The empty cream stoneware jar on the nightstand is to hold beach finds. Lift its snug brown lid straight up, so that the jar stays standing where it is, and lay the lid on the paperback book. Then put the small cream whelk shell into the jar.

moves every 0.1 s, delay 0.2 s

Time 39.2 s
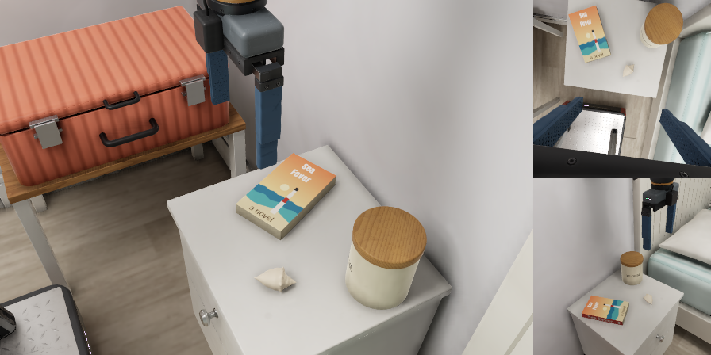C545 R490613380500600500545500411128e390512368

hold
R503505500
R508512500
R516522500
R523530500
R530535500
R534535501500500500500
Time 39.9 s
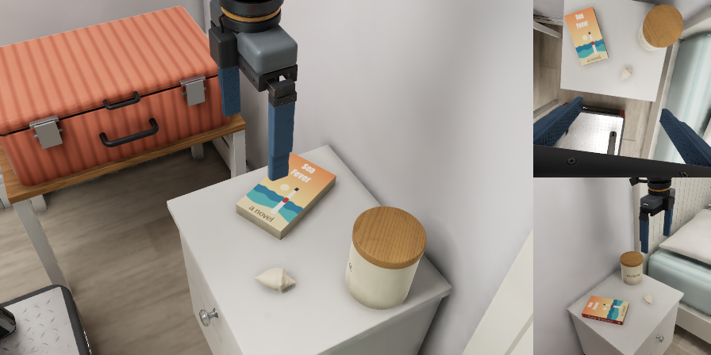C545 R495620380500600500545500411128e395514368

R537535501
R538533500
R540532500
R541531500
R542530500
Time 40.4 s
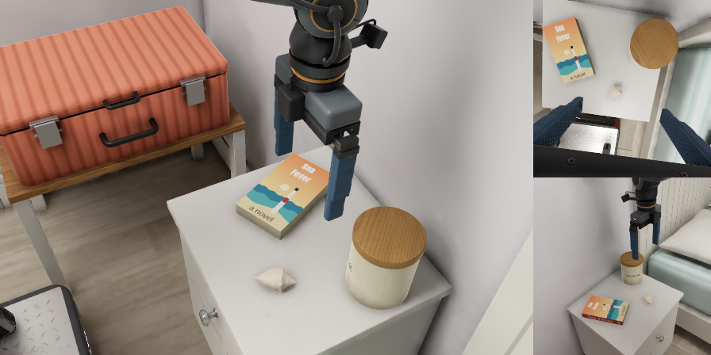C545 R515639380499600500545500411128e416526370

R542527500
R542526501
R540524500
R533519500
R524513500
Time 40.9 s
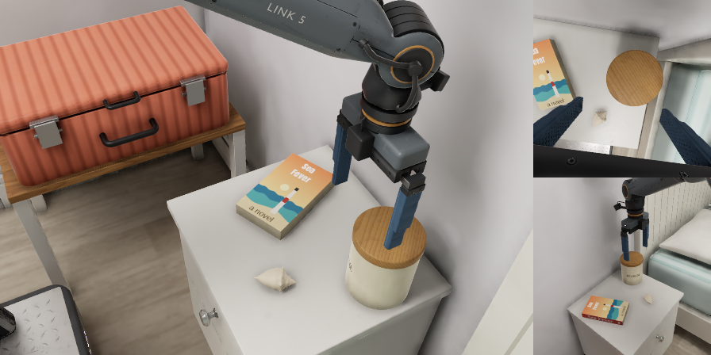C545 R537654380499600500545500411128e437546371

R514507501
hold
R501499500
hold
hold
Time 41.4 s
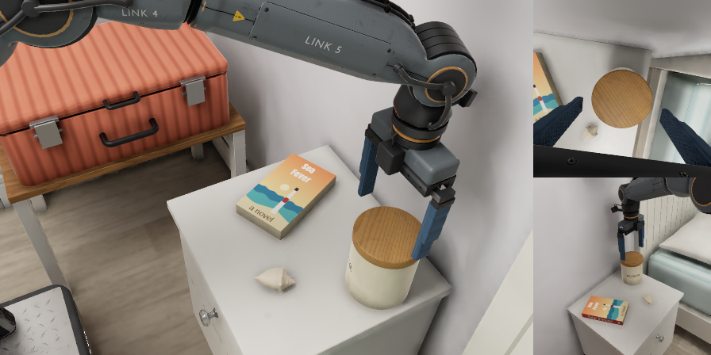C545 R546659380500600500545500411128e446559372

R501504501
R502511502
R502517503
R502520502
R501519501
R500516500
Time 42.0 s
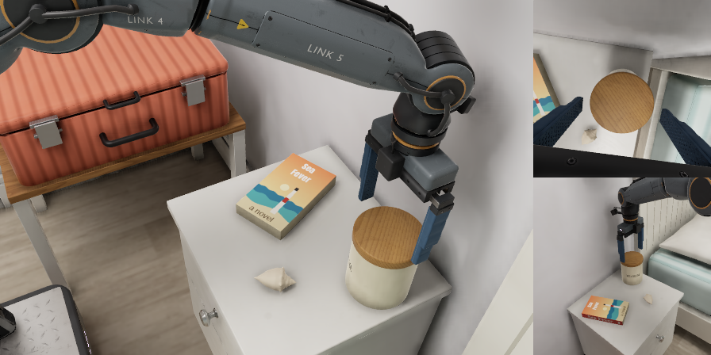C545 R547663380500600500545500411128e447561372

R500509500
hold
R500500500
R500500500500500500477
hold
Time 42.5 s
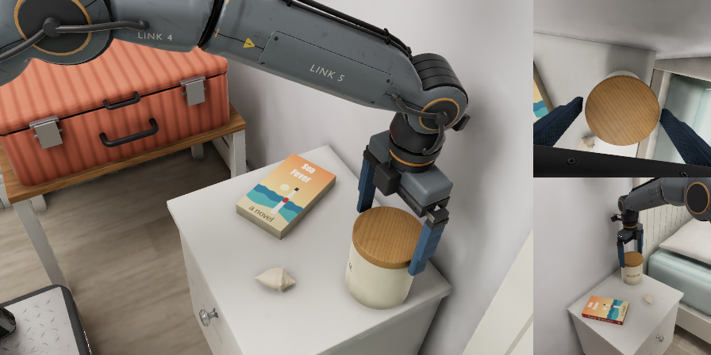C545 R547670380500600500545500411128e448564372

hold
hold
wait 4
R500496500
R500491500
R500487500
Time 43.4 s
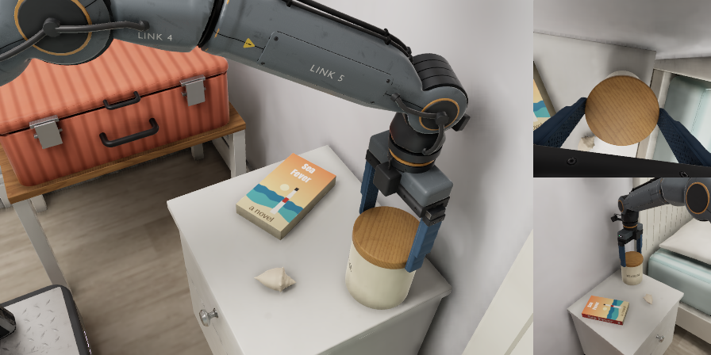C545 R547670380500600500545500411114e448564372

R500486500
R500484500
R500484500
R500490500
R500496500
